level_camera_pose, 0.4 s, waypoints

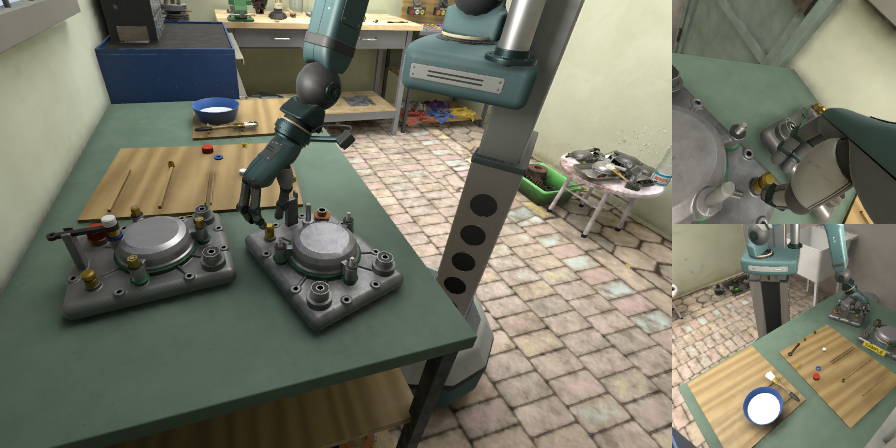R -98 370 520, -2 100 -4, -75 -4 -66, 24, tips 15 27 125, 24 66 126, 7 66 125. Base. Camera 1251, 3 59 81, 100 -6 0
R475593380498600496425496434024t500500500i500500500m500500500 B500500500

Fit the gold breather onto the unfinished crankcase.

R475592380500600500426500433008t500507500i500492499m500491500
